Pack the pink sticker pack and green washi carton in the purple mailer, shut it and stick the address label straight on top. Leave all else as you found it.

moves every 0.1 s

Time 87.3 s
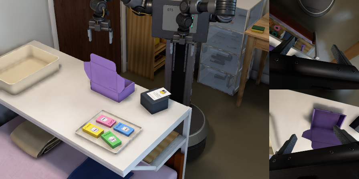C536 R461760728500600500597500477110e452681790 L579787739500600500597500477110e626697704

hold
B502500496
B507500485
B513500470
R498501500 B520499455
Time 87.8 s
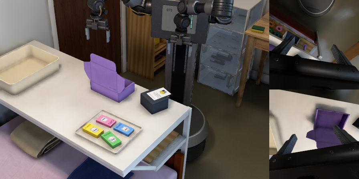C536 R455760732500600500596500471110e450681793 L573787736499600500596501471110e620697700

B525499444
B530498436
R499501501 L499500500 B532498431
B533498429
B533498428
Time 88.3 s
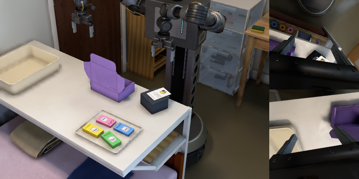C536 R431760753500600500585500448110e442681812 L547787726500600500585500448110e585697680

B531498433
B527498440
B523499450
R502498500 B517499462
B511499476
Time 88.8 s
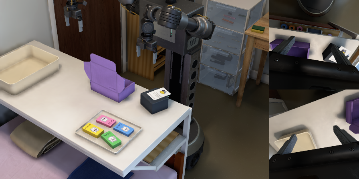C536 R417760772500600500573500432110e440681830 L525787723500600500573500432110e552697670

R502499499 B505499489
R502499499 B501500492
B499500481
B500500465
R499501503 B501500452
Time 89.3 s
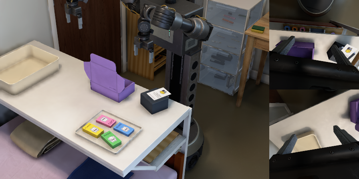C536 R417760780500600500569500428110e443681837 L522787725500600501569501428110e542697671

R498501503 B501500442
L499500501 B500499435
R501499501 B500499430
R502499501 B501499426
B501499428
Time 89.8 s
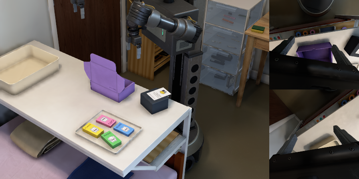C536 R420760824500600500547500412110e459681868 L506787742500600500547500412110e514697682

B501499431
B500499438
B500499448
B500499459
R500499498 B500499473
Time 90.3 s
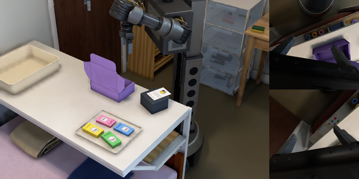C536 R430760853500600500528500404110e479681890 L498787756500600500528500404110e492697696

B500499487
R499500497 L500500498
hold
hold
hold
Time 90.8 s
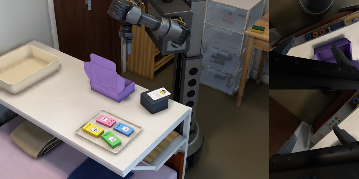C536 R431760854500600500527500404110e481681892 L497787756500600500527500404110e490697698

hold
hold
hold
hold
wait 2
B500500500
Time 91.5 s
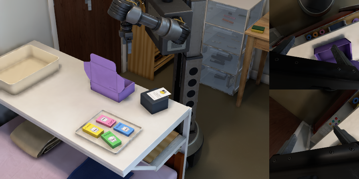C536 R431760854500600500527500404110e481681892 L497787756500600500527500404110e490697698

R501500501
R502499503499499500500
R503498507499498499500
R505497511498497499500
R506496514497496499500e511500512
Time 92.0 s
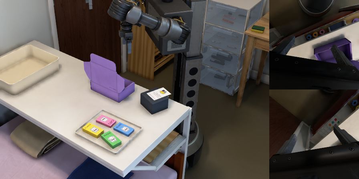C536 R432760857501600498530498405110e482682894 L497787756500600500527500404110e490697698

R508496516496495499500e515500515
R511496518495494499500e517501517
R513496520494492498500e519503520
R515497521493491498500e520505522
R517499521491490499500e522508525
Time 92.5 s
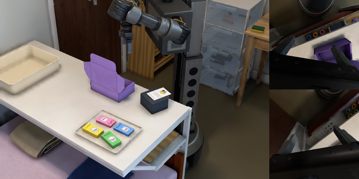C536 R437758866504599489540489409110e491683903 L497787756500600500527500404110e490697698

R519500521489488499500e524511527
R521501520488486499500e524513527
R522503518486485500500e524517528
R524506514484483501500e525521529
R524508511481481502500e524526529
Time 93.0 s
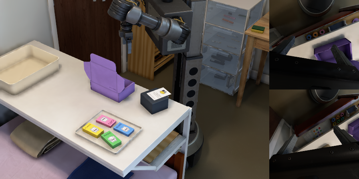C536 R449759876509593466563468429110e503691917 L497787756500600500527500404110e490697698

R525509507479479504500e522530528
R524510502478478506500e520533526
R524511496476476508500e516537524
R523511490474475510500e512541522
R522510485472473512500e507544519
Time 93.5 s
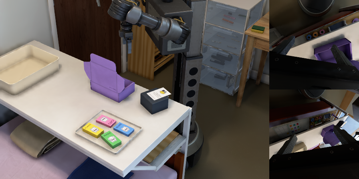C536 R460764875517577438586458471110e513708931 L497787756500600500527500404110e490697698

R520509481470472514500e501545515
R518507477469471517500e495546511
R513504474468472521500e491545507
R507501473469474524500e486544503
R499499472470476528500e481540498
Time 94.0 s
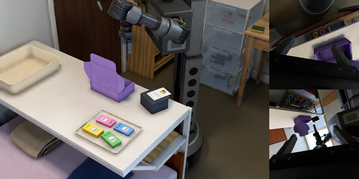C536 R467767863534543416593496536110e511731936 L497787756500600500527500404110e490697698

R492497471472478531500e476535496
R488496469473480533500e474531492
R486495464473480534500e467528488
R483494457471479535500e459524480
R480495448470478535500e449520472
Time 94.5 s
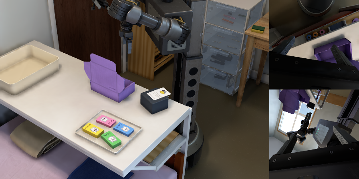C536 R461765845546525415558564550110e495746931 L498787756500600500527500404110e490697698

R480496438469477535500e441517463
R481497433471478535500e439509457
R484497434474479534500e443497452
R487499440480482533500e451485454
R488503450486485533500e460476458
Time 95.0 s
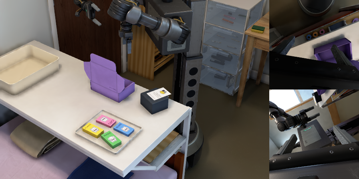C536 R452764814563523426493597524110e466748910 L497787756500600500527500404110e490697698

R486506460491488533500e470470462
R484507468495489533500e476464465
R483506474497488533500e481459466
R482505479499487533500e485457467
R480504484500487531500e490458470
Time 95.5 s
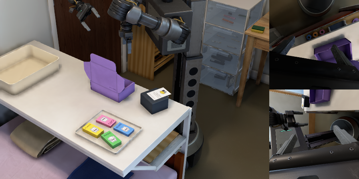C536 R444767800558553437439579510110e454730891 L497787756500600500527500404110e490697698

R479501489501487530500e495456471
R478498494503487529500
R477496499504487529500
R476494502505487527500
R476491504505488524500e508461478
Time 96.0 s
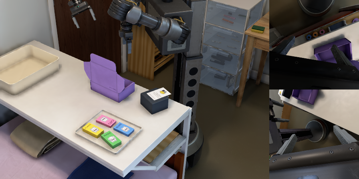C536 R433766798540577451410544496110e453709878 L497787756500600500527500404110e490697698

R477489506506489522500
R479488508506489520500
R480487510507490519500
R482487510506492516500
R484487509506493514500
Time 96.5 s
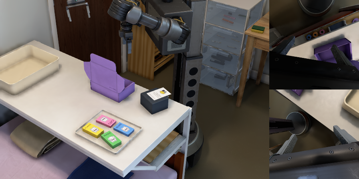C536 R422759802517592466402511482110e459694870 L497787756500600500527500404110e490697698

R487488508505494511500
R489489507505495509500e510482491
R492491506504496507500
R495494504503498505500
R498497502
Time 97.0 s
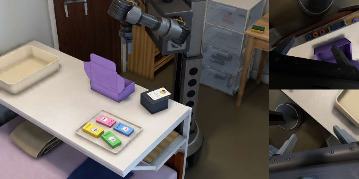C536 R418755805507596473403500475110e462686866 L497787756500600500527500404110e490697698

R499499501
hold
hold
hold
L501495478500492500460
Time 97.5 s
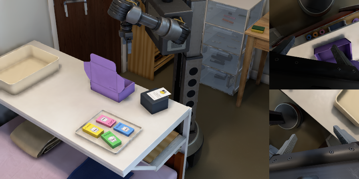C536 R417755806507596473403500475110e463686866 L497787756500600500527500404110e490697698

L502489455501485501460
L503486441502481501460e533493435
L504487439502480501462e544486437
L504487441501480500500e549488442
L503486444501480500500e550496444
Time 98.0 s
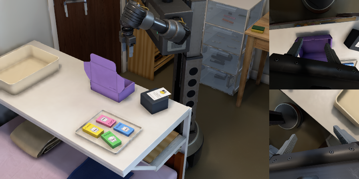C536 R418755805507596473403500475110e463686866 L498780727498600503557503418065e507693670

L503486445501481500500e553497449
L502487443501481500500e557497455
R500500499500499500500 L503487441501480500500e559497462
L503487441501480500500e558499467
L502487442501480500500e556499474
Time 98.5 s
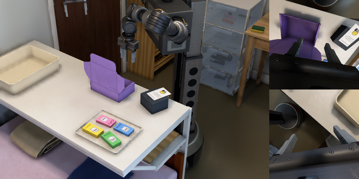C536 R417755805507596473403500474110e463686866 L500774698497600505581506442065e535693647

L501489443501481500500e550506477
L500493442501481500500e543510481
L498498441501480500500e535512484
L496505441501480500500e526515486
L494512442501480500500e518520486
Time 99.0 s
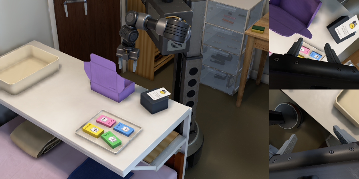C536 R418755805507596473403500474110e463686866 L499773670495600508596507472065e556698637

L492519445501480500500e511523487
R500500500 L490525446501480499500e505523489
L488529448501480499500e500522491
L488531449501481499500e497520492
L488532450501481500500
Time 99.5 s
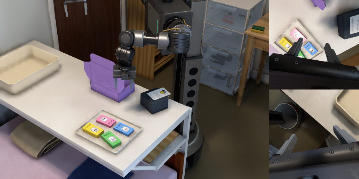C536 R417755805507596473403500474110e463686866 L494784646494599510600506503065e559709632

L488532450501480500500
L488532451501480499500
L487532450501480499500
L487532450501481499500
L487532450501481500500
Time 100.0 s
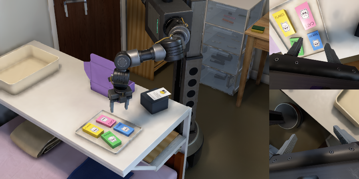C536 R417755805507596473403500474110e463686866 L488802619492599511592503539065e552718630

L486531451502481500500e470522502
L486532451502481499500e462527505
L486531453501484499500
L487530455501488499500
L490520470500493500500
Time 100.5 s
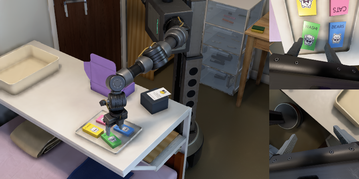C536 R417755805507596473403500474110e463686866 L483817596491599513578499563065e533731634

L493509487
L497501498
hold
hold
hold
